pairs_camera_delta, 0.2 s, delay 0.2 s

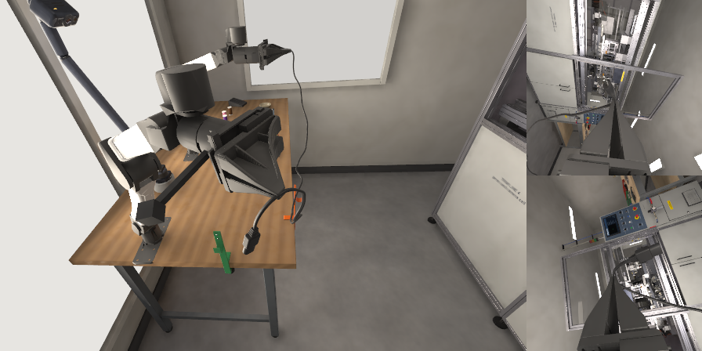R 10 14 239, 76 30 -57, 17 76 63, 2. L 92 -463 889, 96 9 -28, -10 -79 -60, 3. Camera 1459, -7 -80 -59

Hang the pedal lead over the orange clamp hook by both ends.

R: position x=+12 y=+6 z=-6 rotation rx=-2.4 ry=+0.3 rz=+0.1 grip=-1 | L: position x=+22 y=-11 z=+7 rotation rx=-0.1 ry=-0.5 rz=-3.0 grip=-1
